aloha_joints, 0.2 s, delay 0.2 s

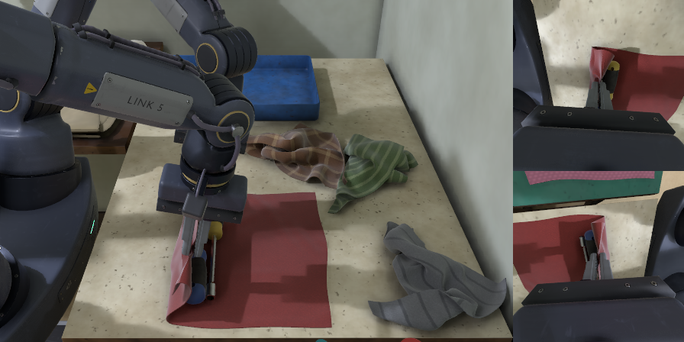R joints -15 28 5 103 -18 69 -58, 389 -112 86, -20 0 -98, -98 0 20, 6. L joints -18 34 12 99 -19 70 -48, 389 50 87, -20 0 -98, 98 0 -20, 2. Torso joints 399. Base. Camera 483 -653 611, -1 81 -59, 100 1 0
[-0.315, 0.588, 0.213, 1.721, -0.338, 1.225, -0.840, 0.02, -0.270, 0.484, 0.090, 1.799, -0.316, 1.199, -1.011, 0.05, 0.399, 0.000, 0.000, 0.000]

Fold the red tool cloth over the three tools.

[-0.265, 0.727, 0.208, 1.542, -0.291, 1.366, -0.920, 0.03, -0.225, 0.630, 0.085, 1.617, -0.272, 1.342, -1.081, 0.04, 0.399, 0.000, 0.000, 0.000]
